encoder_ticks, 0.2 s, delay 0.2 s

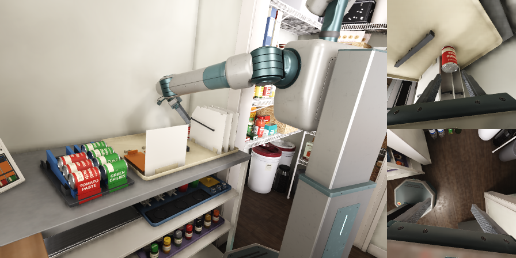R joints 21 110 -54 139 -102 56 -139, 278 -498 142, 0 0 -100, 0 -100 0, 128. L joints 70 32 -71 48 -67 93 -102, 692 232 119, -28 -60 -75, 91 -42 0, 66. Torso joints 764. Base. Camera -527 752 467, 87 -40 -29, -39 -92 10
2287,3296,1437,3633,887,2682,461,128,2841,2411,1243,2594,1283,3107,887,66,764,0,0,2048

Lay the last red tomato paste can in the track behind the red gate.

2287,3295,1437,3633,888,2682,461,128,2837,2393,1240,2549,1280,3121,836,66,764,0,0,2048
